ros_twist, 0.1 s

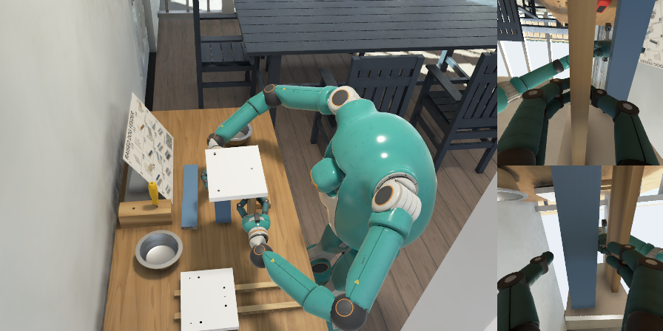R 493 -110 178, -1 100 -3, -100 -1 3, 80, tips 0 -49 145, 12 48 146, -12 48 147. L 397 13 234, 0 -100 1, 100 0 0, 11, tips 0 14 145, 12 -14 146, -12 -14 146. Base. Camera 561 966 1283, -11 -72 -68, -99 12 4

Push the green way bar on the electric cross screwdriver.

right_twist: {linear: {x: 0.002, y: 0.079, z: 0.000}, angular: {x: 0.00, y: 0.00, z: 0.00}}
right_gripper: {position: 0.080}
right_thumb: {thumb_x: 0.000, thumb_y: 0.000, thumb_z: 0.000}
right_index: {index_x: 0.000, index_y: 0.000, index_z: 0.000}
right_middle: {middle_x: 0.000, middle_y: 0.000, middle_z: 0.000}
left_twist: {linear: {x: 0.000, y: 0.000, z: 0.000}, angular: {x: 0.00, y: 0.00, z: 0.00}}
left_gripper: {position: 0.000}
left_thumb: {thumb_x: 0.000, thumb_y: 0.000, thumb_z: 0.000}
left_index: {index_x: 0.000, index_y: 0.000, index_z: 0.000}
left_middle: {middle_x: 0.000, middle_y: 0.000, middle_z: 0.000}
cmd_vel: {linear: {x: 0.000, y: 0.000}, angular: {z: 0.00}}
